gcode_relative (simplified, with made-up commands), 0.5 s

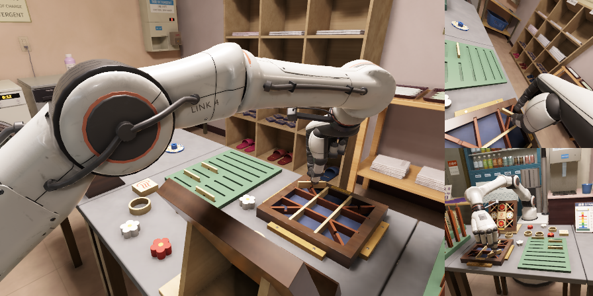R 834 -62 70, 3 2 -100, 78 62 4, 0, tips 21 51 177, 23 81 178, 9 63 90, -14 60 81, -31 58 73. Base. Camera 237 -324 416, 64 65 -40, 71 -71 -2

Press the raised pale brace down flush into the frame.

G91 G1 X-13.3 Y-8.3 Z0.6 A-4.3 B5.1 C-0.2 S1.3
M100 (index) -0.6 1.3 -0.1
M100 (middle) 0.1 -1.5 12.4
M100 (ring) 0.2 -0.8 7.8
M100 (little) 1.3 -3.7 8.0
